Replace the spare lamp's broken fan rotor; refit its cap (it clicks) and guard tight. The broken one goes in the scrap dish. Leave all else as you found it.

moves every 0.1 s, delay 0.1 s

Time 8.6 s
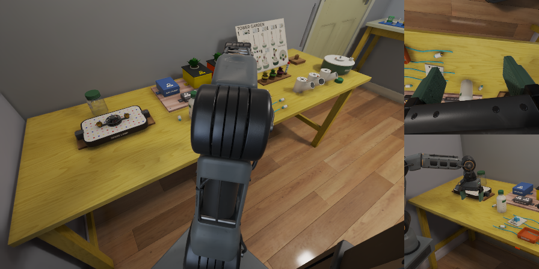C543 R523599381499600500432499427094e510540298

hold
B502500496
B508500485
B515500469
R500500501 B522499454
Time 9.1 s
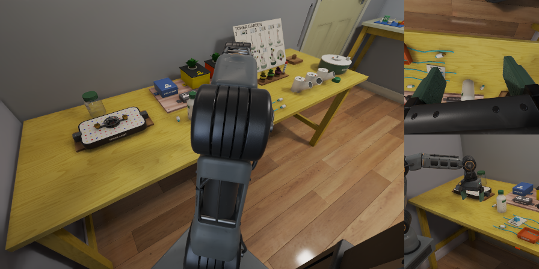C543 R523599381499600500432499427094e510540298

R501500500 B527498443
B532498434
B535498431
B536498429
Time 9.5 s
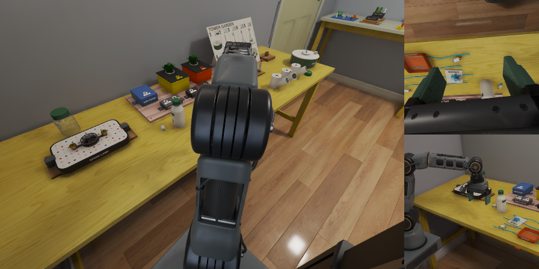C543 R524599381499600500432499427094e510540297

B535498430
B533498434
B528498443
B523499454
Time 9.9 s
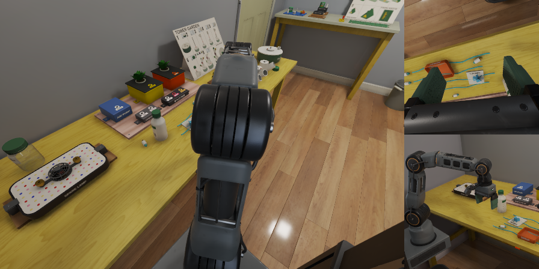C543 R524599381499600500432499427094e510540297

B517499468
B510499483
R500500500
R499500500
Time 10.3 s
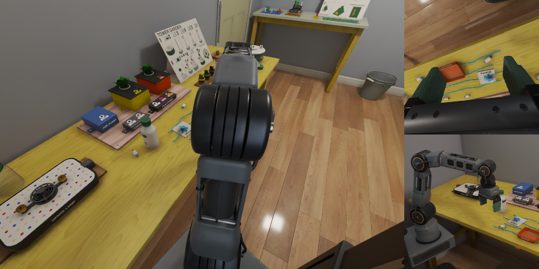C543 R524599381499600499432499427094e510540298

R499500500
hold
hold
R492501497500502500460 B500500500
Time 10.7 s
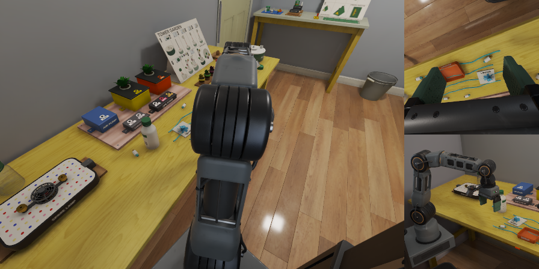C543 R523599381499600500432499427094e510540298

R481502494501505499460
R468504491501509499460
R458505487500512500460
R451506485500514501460
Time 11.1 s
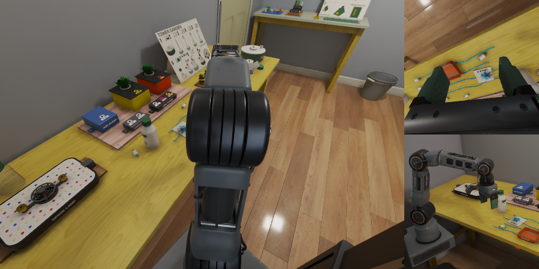C543 R513600378500600500425500434077e508540295

R448506484500515501460
R447506484500515500463
R448506484500514500500
R447506484500514501500
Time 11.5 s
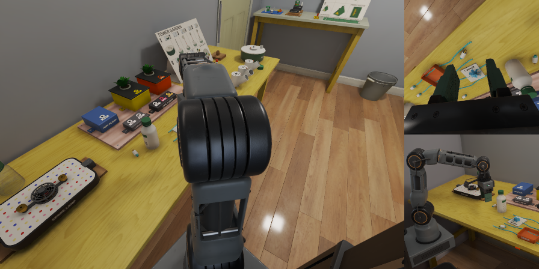C543 R491603371501600500412501452041e505539289

R447506484500515501500
R447506484500515501500
R447506484500515501500
R447507484500515501500
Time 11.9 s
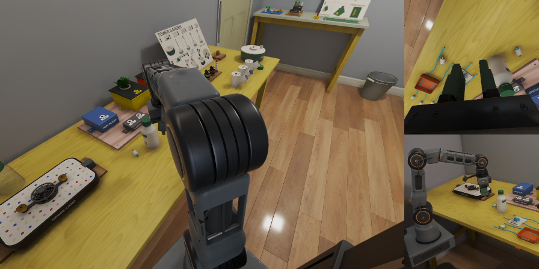C543 R468605363501600500404501472027e503539288

R446507484500515501500
R446506484500515501500
R447506484500515501500
R446506484500515501500
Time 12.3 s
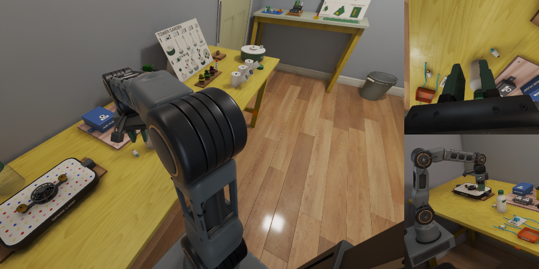C543 R445608356501600501400501495027e498540291

R446507484499515501500
R446507484499515501500
R447506485500515501500
R447506485500514501500
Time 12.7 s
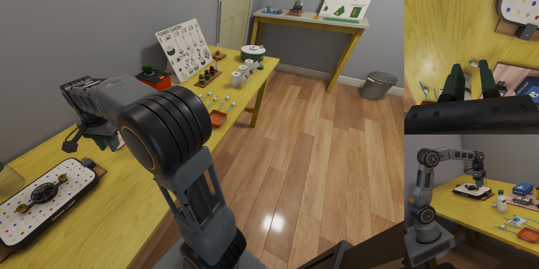C543 R422611349501600500401501517027e488542296

R447507484500514501500
R447509484500515501500
R448511485500515501500
R451514486500514501500
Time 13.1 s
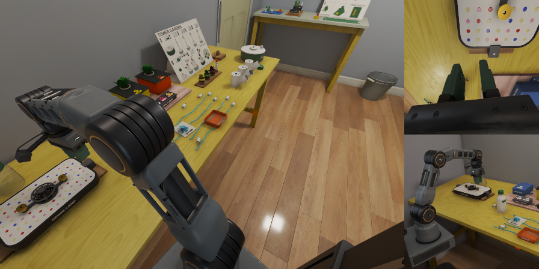C543 R400614341500600500408500538027e474548300

R457515487500513501500
R467513491500510501500
R479509495500506500500
R490505498500503500500
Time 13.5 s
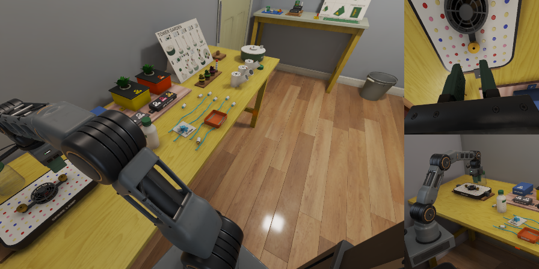C543 R383620336500600500415500553027e461557302

hold
hold
hold
R500500500
R500501500500502500500
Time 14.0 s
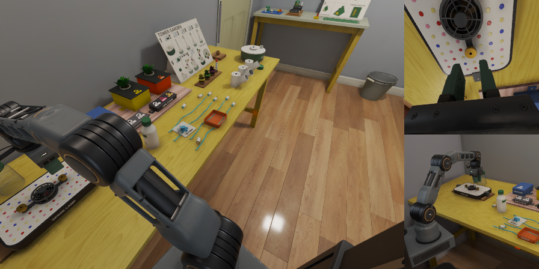C543 R382621336500600500416500555027e458559302

R500505500500516500500
R500509499500531501500
R500512499500541501500
R499512499500544501500
